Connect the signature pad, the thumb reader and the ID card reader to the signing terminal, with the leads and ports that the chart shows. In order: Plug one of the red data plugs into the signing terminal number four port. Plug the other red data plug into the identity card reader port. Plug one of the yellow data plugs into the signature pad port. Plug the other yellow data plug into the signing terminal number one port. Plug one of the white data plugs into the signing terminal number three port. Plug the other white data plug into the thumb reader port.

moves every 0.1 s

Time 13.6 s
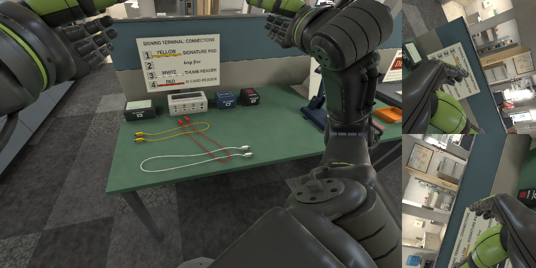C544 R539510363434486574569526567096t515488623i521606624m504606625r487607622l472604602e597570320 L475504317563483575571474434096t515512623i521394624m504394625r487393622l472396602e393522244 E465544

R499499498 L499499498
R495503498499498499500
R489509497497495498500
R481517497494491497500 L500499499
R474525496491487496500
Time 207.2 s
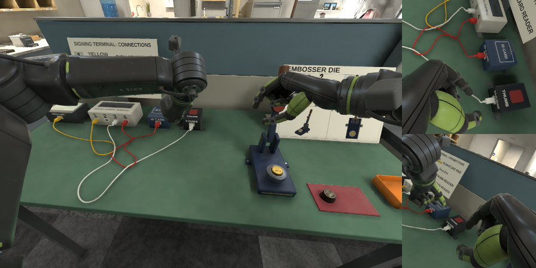C539 R537545326450581530465449579015t514525624i515568625m507543574r490541566l479539560e627522243 L489563364537564567590456492016t515475624i515432625m507457574r490460566l479461559e426525309 E505539

L492467480497515492500
L492468481497515492500
L493474485497512493500
L495481489498508495500
L498490494499504498500
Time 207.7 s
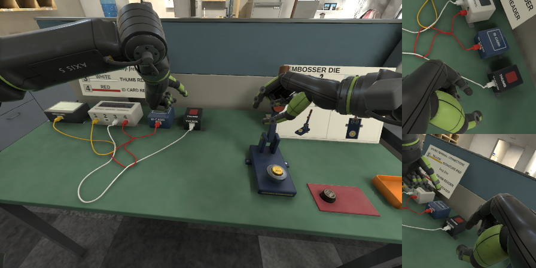C539 R537545326450581530465449579015t514525624i515568625m507543574r490541566l479539560e627522243 L487550355557561554580446476016t515475624i515432625m507457574r490460566l479461559e411523302 E505539

hold
hold
L499499499
hold
hold
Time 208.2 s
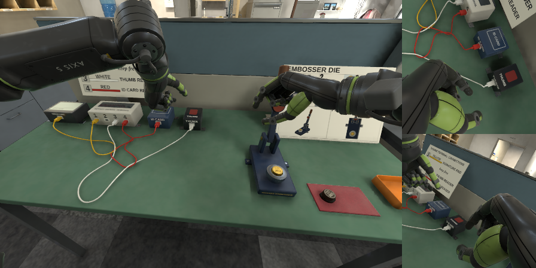C539 R537545326450581530465449579015t514525624i515568625m507543574r490541566l479539560e627522243 L487550355558562554580446476016t515475624i515432625m507457574r490460566l479461559e410523302 E505539

hold
hold
hold
hold
hold
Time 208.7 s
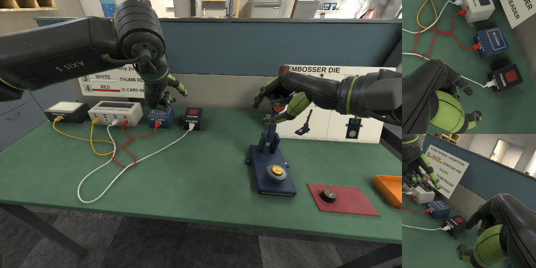C539 R537545326450581530465449579015t514525624i515568625m507543574r490541566l479539560e627522243 L487550355558562554581446476016t515475624i515432625m507457574r490460566l479461559e410523302 E505539

done
